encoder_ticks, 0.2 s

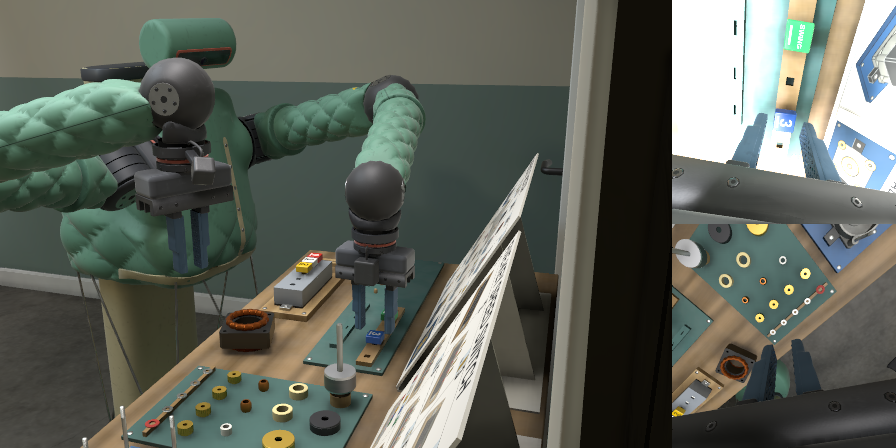R joints 134 77 -116 100 -78 105 -141, 658 -622 198, 0 0 -100, -29 -96 0, 18. L joints 107 -13 -107 60 -65 80 -13, 789 -373 43, 0 0 -100, 99 14 0, 37. Torso joints 486. Camera 1260 -1221 491, -51 81 -29, 85 53 -1
3578,2926,728,3187,1157,3246,446,18,3269,1897,829,2732,1309,2962,1901,37,486

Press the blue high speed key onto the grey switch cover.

3578,2925,728,3187,1158,3247,446,18,3273,1894,815,2731,1322,2953,1909,37,485
